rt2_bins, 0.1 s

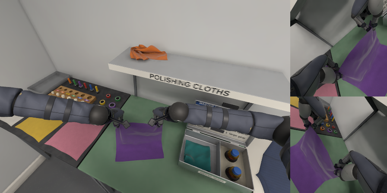R 513 -67 171, -3 -1 -100, 91 42 -3, 0, tips 17 41 124, 27 48 125, 7 48 126, -10 43 56, -22 42 51. L 509 137 171, 0 9 -100, -95 32 3, 0, tips 15 -42 125, 25 -48 125, 6 -50 126, -10 -43 56, -22 -42 51. Head 0 43. Camera 133 1 721, 73 0 -68, 0 -100 0

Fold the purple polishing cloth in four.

0 134 128 122 129 126 127 254 128 128 128 128 128 128 128 128 128 128 128 128 128 128 128 134 128 122 127 126 126 255 128 128 128 128 128 128 128 128 128 128 128 128 128 128 128 128 128
